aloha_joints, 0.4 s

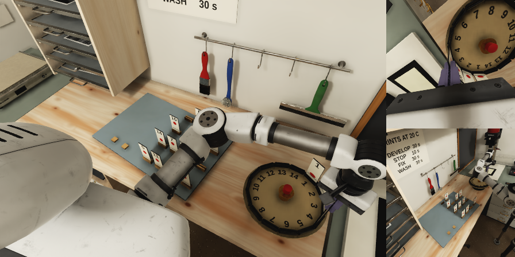R joints 19 107 84 83 74 98 106, 500 -498 192, 0 0 -100, 49 87 0, 2. Torso joints 646. Base. Camera 119 -261 844, 63 25 -74, 31 -95 -5
[0.334, 1.864, 1.459, 1.443, 1.290, 1.714, 1.845, 0.02, 0.646, 0.000, 0.000, 0.000]

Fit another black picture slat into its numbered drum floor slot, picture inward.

[0.330, 1.851, 1.470, 1.458, 1.301, 1.698, 1.839, 0.00, 0.646, 0.000, 0.000, 0.000]
